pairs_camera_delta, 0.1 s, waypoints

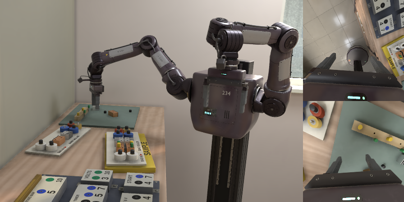R -319 23 1904, -5 98 21, -39 -21 90, 75. L 232 17 1080, -5 97 22, -86 -15 49, 110. Base. Camera 560, 5 -97 -22

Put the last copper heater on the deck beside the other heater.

R: position x=+16 y=-5 z=+24 rotation rx=+0.2 ry=+1.8 rz=+0.3 | L: position x=-1 y=+0 z=+0 rotation rx=-0.1 ry=+0.0 rz=+0.1 | base forward=+0 left=+0 turn_left=+0.0
